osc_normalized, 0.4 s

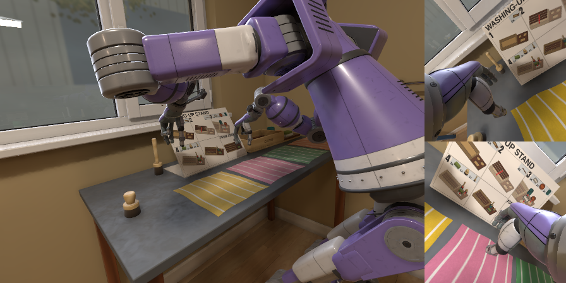R 430 -82 117, 0 -1 -100, 100 1 0, 52, tips 15 13 124, 24 80 125, 7 80 126, -10 40 66. L 455 253 182, 0 0 -100, -100 -1 0, 68, tips 15 -5 124, 24 -88 125, 6 -88 125, -10 -41 66. Base. Camera -199 614 329, 76 -62 -21, -64 -76 -8

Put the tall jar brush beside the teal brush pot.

[0.000, 0.000, 0.000, 0.000, 0.000, 0.000, -0.08, 0.000, 0.000, 0.000, 0.000, 0.000, 0.000, 0.000, 0.000, 0.000, 0.000, 0.000, 0.000, 0.000, 0.000, 0.000, 0.000, 0.000, 0.000, -0.41, 0.000, 0.000, 0.000, 0.000, 0.000, 0.000, 0.000, 0.000, 0.000, 0.000, 0.000, 0.000, 0.022, 0.401, 0.000]
